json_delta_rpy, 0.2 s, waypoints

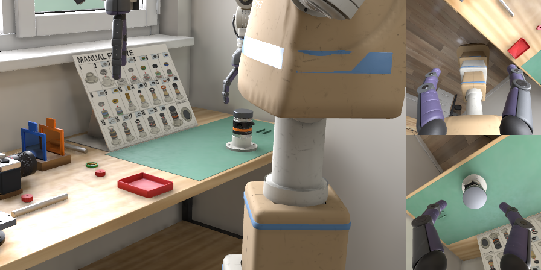R 26 -673 154, 0 1 -100, 94 34 0, 104, tips 0 -61 146, 0 60 147. L 347 -13 351, 0 0 -100, 0 -100 0, 126, tips 0 75 146, 0 -74 147. Base. Camera 260 1179 546, -6 -96 -26, -100 5 3

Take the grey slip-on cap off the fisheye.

{"right": {"position": {"x": 1.9, "y": 0.2, "z": -24.1}, "rotation": {"roll": -0.1, "pitch": 0.0, "yaw": 0.0}, "grip": 0.70, "thumb": {"thumb_x": 0.0, "thumb_y": 5.5, "thumb_z": 0.0}, "index": {"index_x": 0.0, "index_y": -11.7, "index_z": 0.0}}, "left": {"position": {"x": 0.0, "y": -0.3, "z": 0.1}}}
